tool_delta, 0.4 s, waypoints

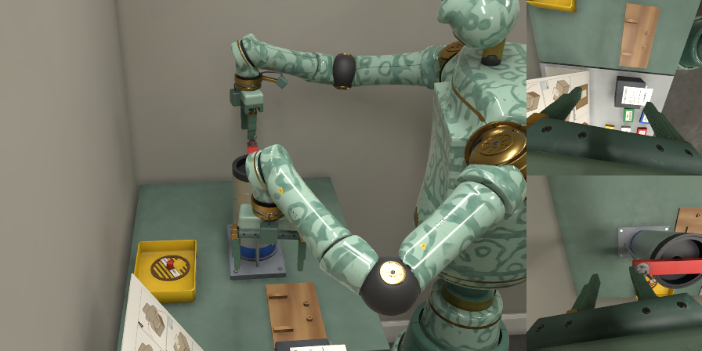R -34 745 1466, -1 100 0, 28 0 -96, 53. L 16 775 961, 0 100 0, 100 0 -4, 110. Base. Camera 1043, 0 52 86, 100 -1 0

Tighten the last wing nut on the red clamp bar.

R507536500500501471500 L500501500 B500500500
